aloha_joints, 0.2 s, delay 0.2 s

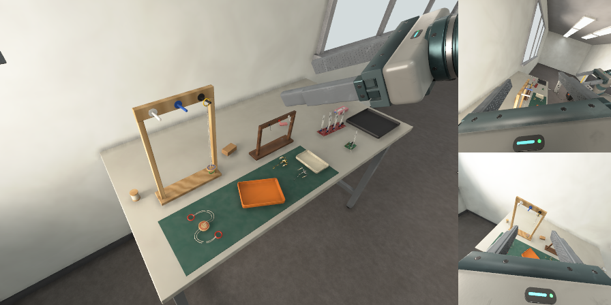R joints 74 23 -28 134 -107 96 20, 520 -9 589, 48 72 -50, 87 -43 23, 89. L joints 14 54 64 126 -74 87 24, 411 490 635, 86 -51 -7, -44 -79 43, 128. Torso joints 824. Camera 135 23 757, 72 19 -67, 25 -97 0
[0.252, 0.938, 1.119, 2.194, -1.294, 1.525, 0.425, 1.00, 1.284, 0.397, -0.485, 2.333, -1.860, 1.682, 0.350, 0.70, 0.824]

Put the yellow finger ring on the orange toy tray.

[0.253, 0.939, 1.119, 2.194, -1.293, 1.525, 0.426, 1.00, 1.414, 0.224, -0.787, 2.023, -2.002, 1.713, 0.416, 0.55, 0.824]
